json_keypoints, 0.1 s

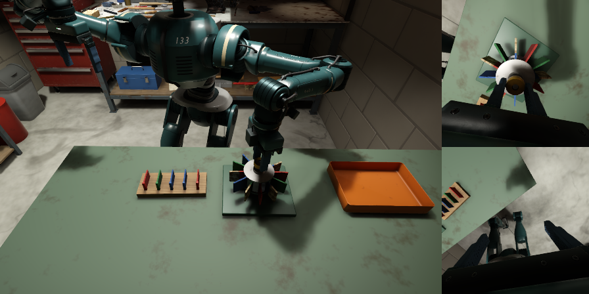R 344 -157 309, 0 0 -100, 0 -100 0, 110. L 346 418 132, 0 0 -100, 76 65 0, 36. Base. Camera 801 503 598, -67 -30 -67, -41 91 0
{"right": {"points": [344.2, -156.7, 429.3, 344.2, -91.8, 309.3, 344.1, -221.8, 309.4]}, "left": {"points": [346.2, 417.9, 252.0, 367.8, 436.2, 132.0, 325.1, 399.9, 131.9]}, "base": [0.0, 0.0, 0.000]}

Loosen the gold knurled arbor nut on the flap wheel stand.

{"right": {"points": [343.8, -157.3, 429.2, 343.9, -92.3, 309.2, 343.8, -222.3, 309.2]}, "left": {"points": [346.1, 417.6, 253.5, 370.3, 438.0, 133.5, 321.7, 396.9, 133.6]}, "base": [-0.2, -0.1, 0.000]}
